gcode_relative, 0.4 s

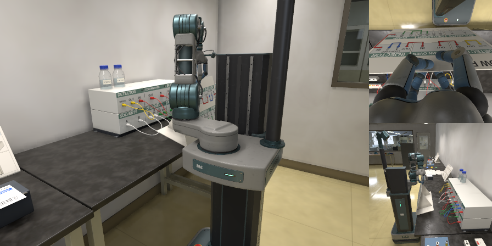R -283 -290 1109, 0 0 -100, 70 -72 0, 4, tips 0 -2 151, 30 0 158, 0 21 159, -22 0 158. Base. Camera 791 333 1250, -80 -53 -29, -55 84 -2

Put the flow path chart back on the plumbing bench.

G91 G1 X-0.8 Y-50.4 Z-17.8 A0.0 B0.0 C0.0 S0.0
M100 (thumb) 0.0 5.4 -3.5
M100 (middle) -1.0 0.8 1.3
M100 (ring) -0.3 1.0 1.3
